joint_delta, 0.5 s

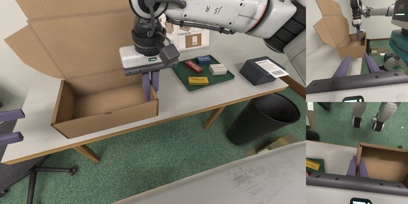R joints 95 29 -81 107 -82 100 -101, 402 -87 919, -1 0 -100, -1 100 0, 9. L joints 37 103 -53 117 -8 56 -100, 361 242 972, 21 -93 -31, -97 -23 0, 56. Torso joints 272. Base. Head -16 52. Camera 142 -21 1234, 59 -17 -79, -27 -96 0

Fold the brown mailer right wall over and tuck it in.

R499503501503499498500491 L499497500500498497500500 B500500448
